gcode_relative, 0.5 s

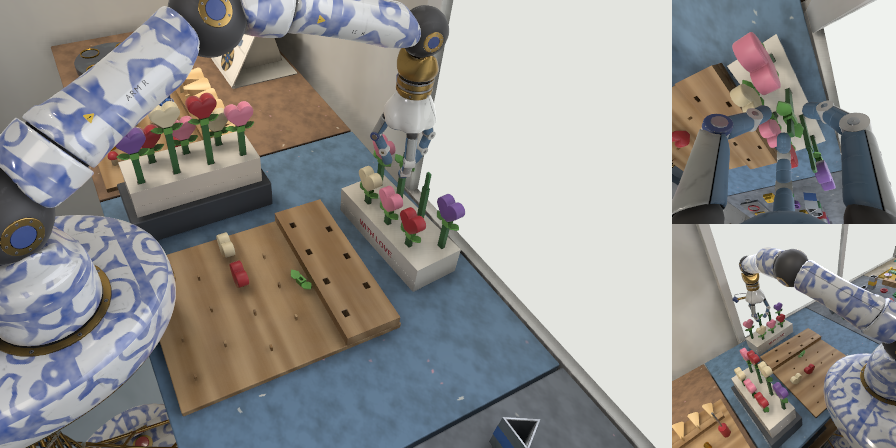R 673 16 166, -1 1 -100, 52 -85 -2, 39, tips 0 -25 147, 28 16 147, -21 12 147. Base. Camera 129 -568 792, 40 58 -71, 84 -54 4

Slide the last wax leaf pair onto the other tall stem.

G91 G1 X-2.5 Y0.0 Z25.1 A0.0 B0.0 C-0.5 S35.2
M100 (index) -7.0 -3.6 0.2
